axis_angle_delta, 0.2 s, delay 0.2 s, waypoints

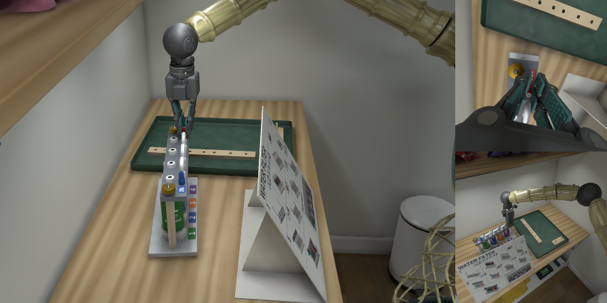R 903 -120 1002, 0 1 -100, -99 14 0, 10. Base. Camera 815 1047 1557, -2 -88 -48, -100 2 0

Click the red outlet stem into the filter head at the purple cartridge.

position: -0.1 0.0 0.1; rotation: 0.78 -0.56 -0.29 0.5; gripper: 2.1
base: 0.0 0.0 0.0
